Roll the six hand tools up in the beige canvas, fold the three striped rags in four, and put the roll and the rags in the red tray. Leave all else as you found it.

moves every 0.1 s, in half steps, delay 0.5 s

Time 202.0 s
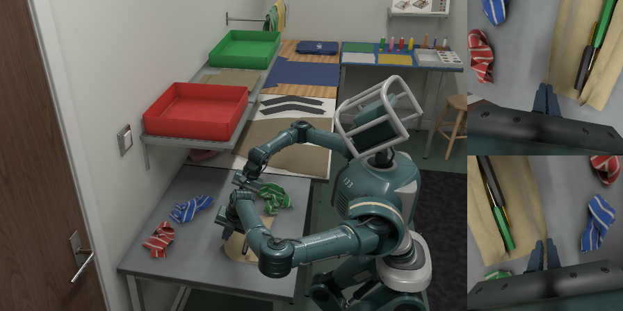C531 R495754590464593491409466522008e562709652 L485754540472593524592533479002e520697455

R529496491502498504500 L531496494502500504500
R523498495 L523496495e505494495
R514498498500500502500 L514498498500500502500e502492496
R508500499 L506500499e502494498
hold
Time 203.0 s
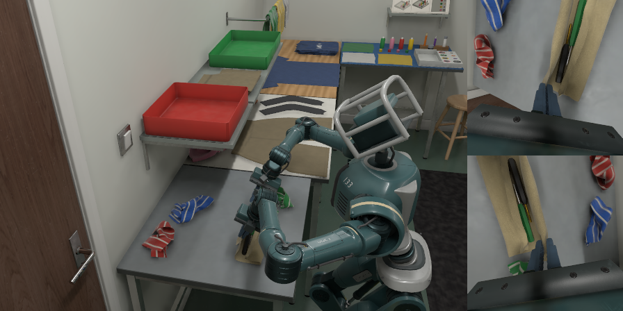C531 R509750587456589493412458521008e567708657 L499750537464590526588542479002e524695448

R506502499 L506502499
R512502497 L512502497
R519504496502500502500 L519504494502500502500
R523504495 L523504495502500504500
R527506493500500504500 L527506493502500504500
R529506493500500504500 L527506493
R529510493502500502500 L529510493500500502500
R527512493502500502500 L529512493502500504500
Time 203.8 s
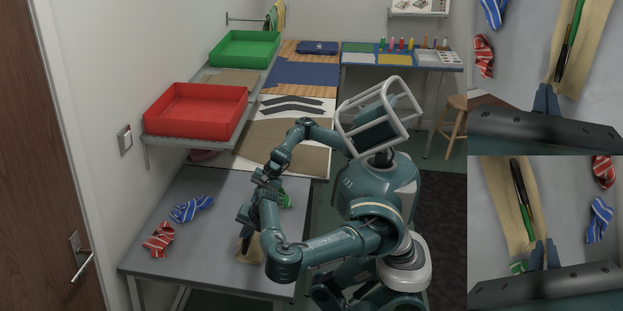C531 R510750586456589493412458521008e567708657 L500750537464590526589541479002e524695448

R527518493 L527516493
R525520495 L523520495
R523522497500500502500 L523524495500500502500
R521522496e504504502 L523524495
R521524494e502508500 L523524495
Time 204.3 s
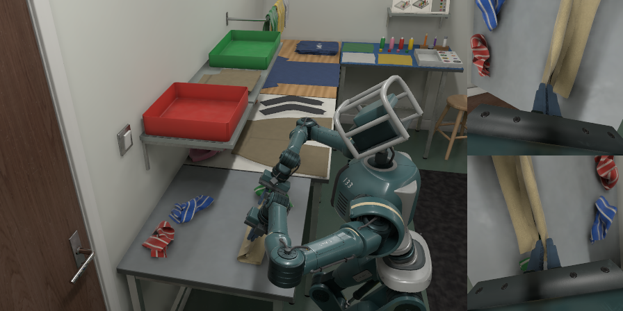C531 R517752584453588494413455520008e568709658 L507752535461588527587544479002e525696446

R519524494 L519526496
R517526496 L516526498
R512522497 L514524498
R510516497 L510518497
R506512499 L506512499
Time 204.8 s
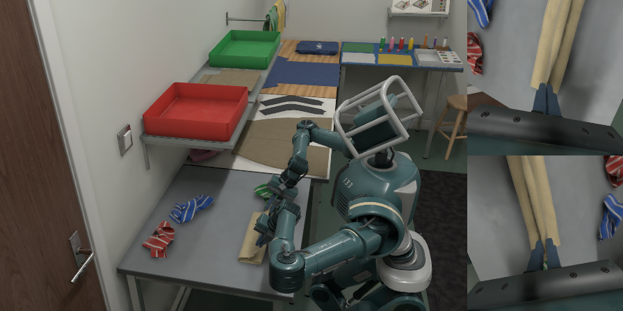C531 R524758583451587494414453520008e569712659 L514757533459587528586547480002e526699444

hold
R500502500
R500500500 L500500500
hold
R500500500500500500508 L500500500500500500510
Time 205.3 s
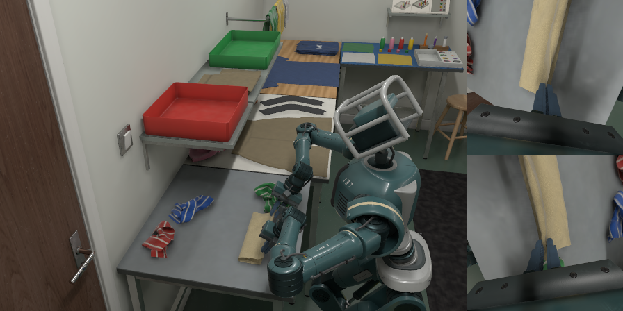C531 R528764582451587494414453520008e570716659 L518764532459587528586547480002e525703445

hold
hold
hold
hold
hold
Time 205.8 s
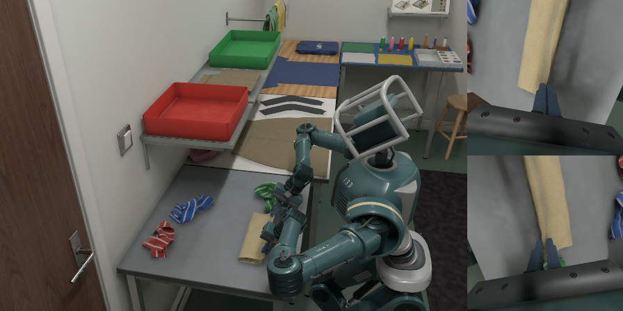C531 R528765582451587494414453520008e570716659 L518764532459587528586547480002e525704445

R504500498500500498500 L502502498498500498500
R506502499499500494500 L506502499499500494505
R510504497497500488500 L510502497497500488500
R512506497496500485503 L513504495496500483500e500488500
R517506496496500483500 L515506496496500481500
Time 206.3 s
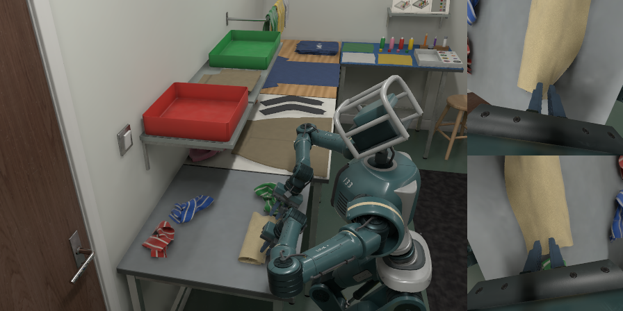C531 R528765582451587494414453520016e570716659 L518764532459587528586547480012e525704445

R519508496496500479500 L519508496496500481500
R519510496494500479500 L519510496494500479500
R519508496494500479500 L519510496494500479504
R519508496496500479500 L519508496496500479500
R521506494496500479503 L521504496496500479500
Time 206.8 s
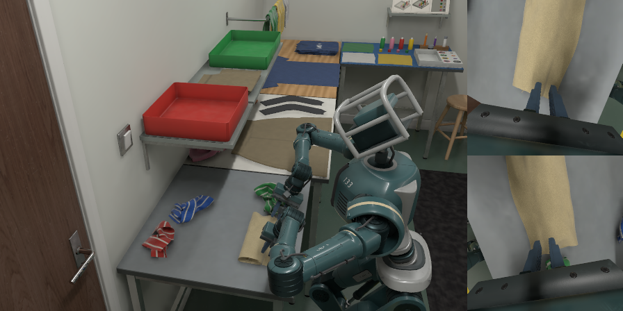C531 R531765581458591492411461521019e570716659 L520765532467591526590539479017e525702445

R523500495494500479500 L523500495494500479500
R523494497494500481504 L523494495494500481504
R516486498498500486500 L517486496498500486500
R510480497499500490500 L510480497499500490500
R506476497499500494500 L506476499499500494500
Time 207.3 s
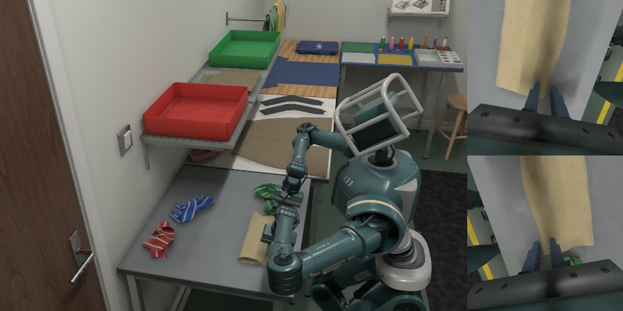C531 R536768580476596488405479523019e570716659 L526767531485596522595520477021e525702445

R504476500498500496504 L504476500498500496504
R504478500498500496500 L504478500498500496500
R502480500500500496500 L502480498
R500484500 L502484498498500498500
R500490498500500498500 L502490500
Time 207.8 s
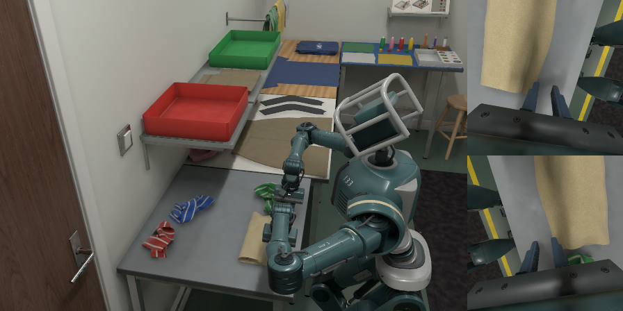C531 R541765579492598484403495523024e570715658 L531765529500598518597504477025e525701445

L500496502500500498500
L498498500
R502500500
hold
R500500500498500500500 L500500502e500508500
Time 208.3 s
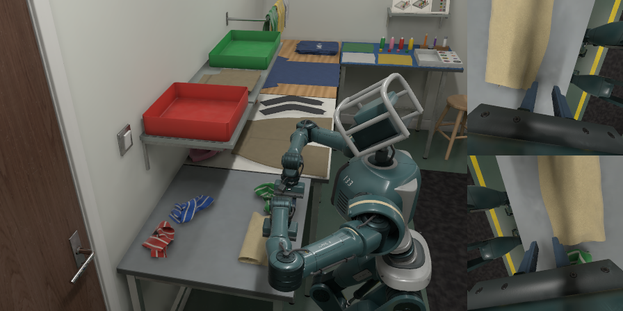C531 R542759579495599484403499523028e569712658 L531759529503599517597501477029e525698445

R492500497496500500500 L497500508502500500500
R485498494494500501496 L490500513506500499494
R477498489492500503500 L486500520510500497500
R473502487488500503496 L483502526512500497493
R468500482486500502500 L480500534512500497500
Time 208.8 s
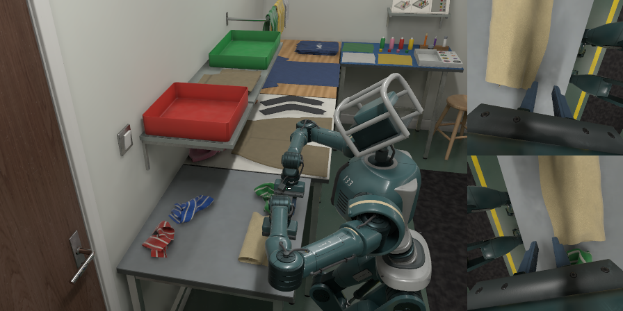C531 R542759579495599484403499523028e569712658 L531758529504598517597500477029e525698445

R464498482483500504496 L478500536514500498495
R461502485485500504500 L474502531514500498500
R462506494490500503496 L473504527510500497500
R464508500 L467508520506500499500
R465510504 L464512512
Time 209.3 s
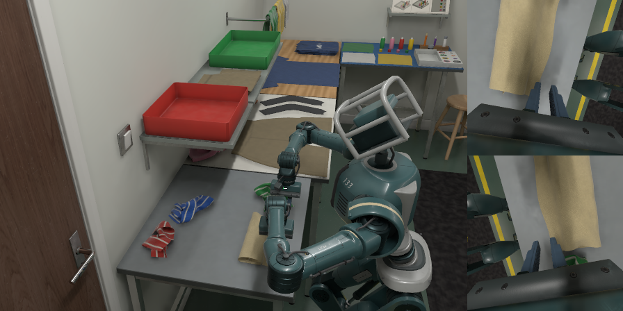C531 R537759577494597477403500523021e569714658 L529758534505597523597500477016e525700446

R471516505 L471516507
R481520506 L479520506
R492520503 L490520503
R496516502 L496516500
L500508498
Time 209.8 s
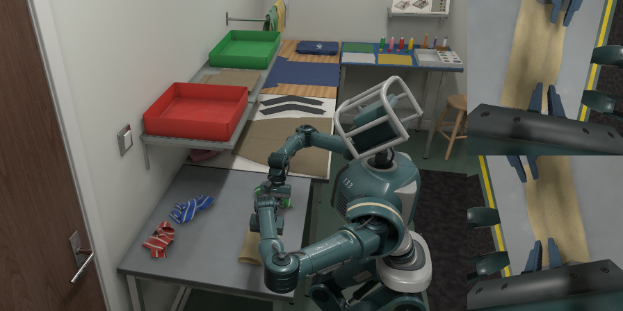C531 R527760574492594466403500523013e568717657 L521759542508594533597500477011e523704449

R500502500
hold
L500500500
hold
R502502500 L500502500
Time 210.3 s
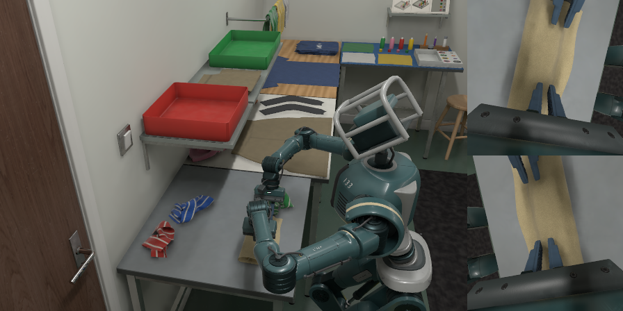C531 R522764575492594466403500523013e567720656 L516764543508594533597500477011e522706450

R500504500 L500504502
R500504500 L500506502
R500504500 L500506500
R500506500 L500506500
R500506500 L500506500
R500508500 L500508500
R500508498 L500508500
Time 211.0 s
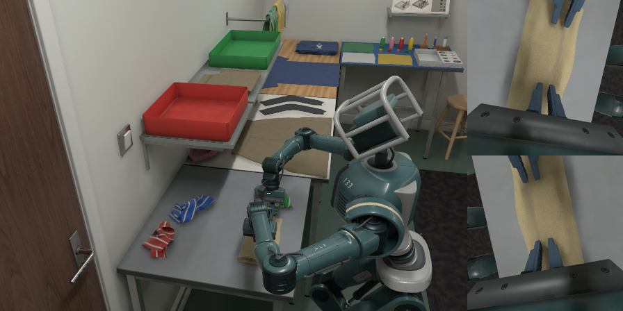C531 R523765575492594466403500523013e568720656 L516765543507594533597500477011e522706450

R500506500 L500506500
R500504500 L500504500
R500500500 L500500500
hold
hold
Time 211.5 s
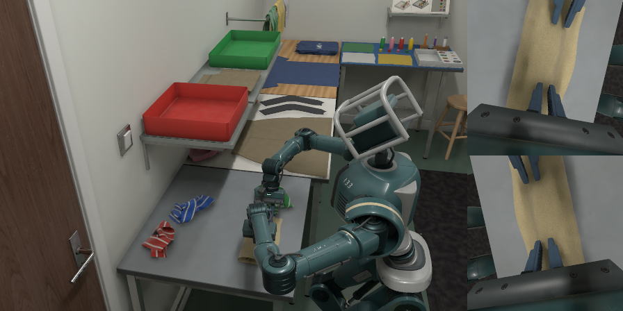C531 R523767575492594467403500523013e568721656 L516766543507594533597500477011e522707450

hold
hold
hold
hold
hold
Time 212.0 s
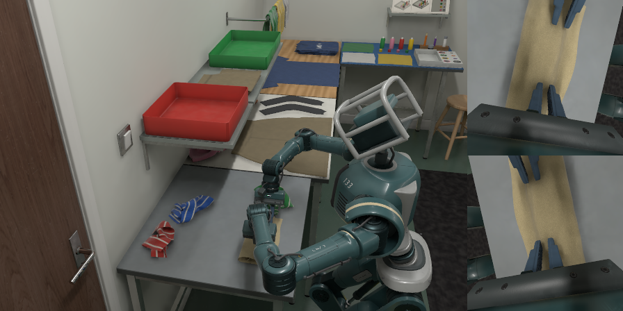C531 R523767575492594467403500523013e568721656 L516767543507594533597500477011e522707451

L500502500500500498500
R500502500
R498502500 L498500502
R494502501 L496500502
R490504503500500498497 L490502503
R486502502500500500496 L485502504
R481500504500500500490 L481500504
R477502505500500500504 L479500506
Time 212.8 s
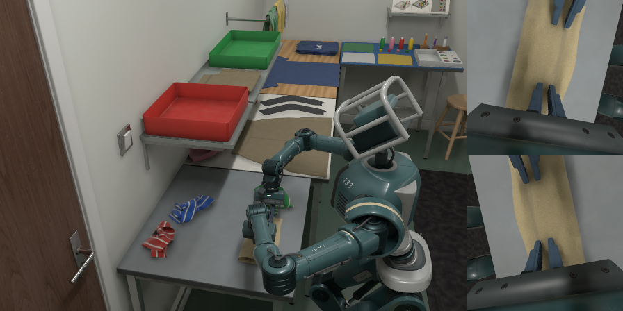C531 R523767575492594467403500523013e568721656 L516767543508594534597500477011e522708451

R477504505 L477502505
R477502505 L477502505
R477502505 L479502506
R477502505 L477502505
R477502507 L477502505
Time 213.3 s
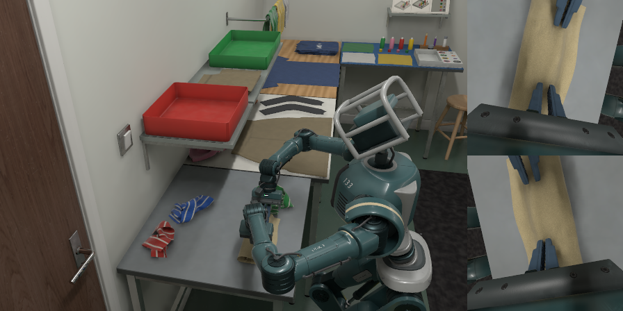C531 R520767575492594466403500523000e567721655 L513767544508594533597500477011e521708452

R477502507 L477502505
R477502505 L477502505
R477502505 L479502506
R477502505 L479502506
R479502504 L479500504
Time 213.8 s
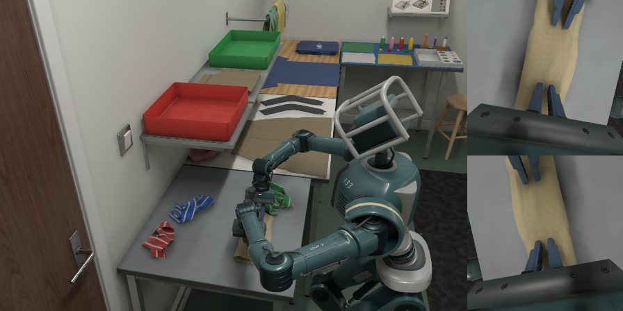C531 R513767577492594466403500523012e565721653 L507767545508594534597500477011e520708454

R483504504 L483502504
R488504503 L487502505
R494502503 L492502503
R498502502
hold
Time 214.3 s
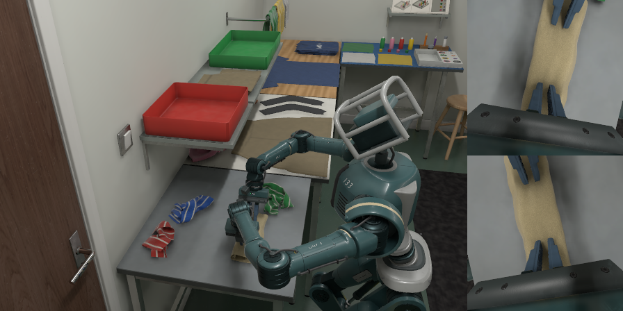C531 R507767578492594466403500523012e563721651 L501767547508594534597500477011e519709457

hold
R500498500 L502496500
R502490500 L502490498
R506482499 L506484497500500502500
R512480497 L513480495
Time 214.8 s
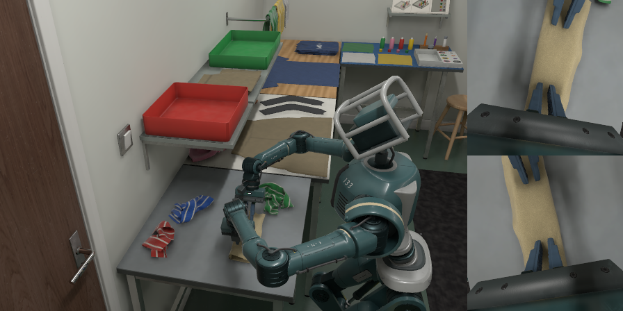C531 R504767579492594466403500523012e562721650 L498767547508594534597500477011e518709458

R523486495 L521486494
R529496493 L527496493
R523508495 L523508495
R515516496 L514518498
R508518499 L506518499
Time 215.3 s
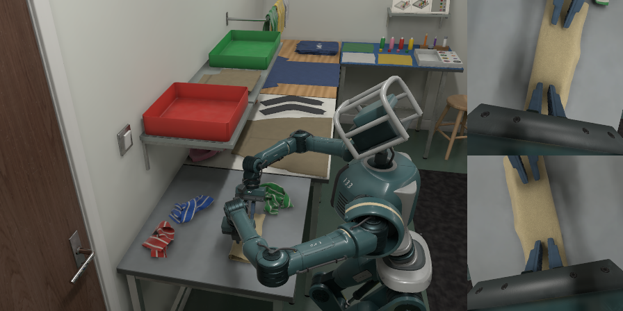C531 R505765579492594466403500523012e562720651 L499765547508594533597500477011e519708458

R502514500 L502514498
R500508500
hold
hold
hold
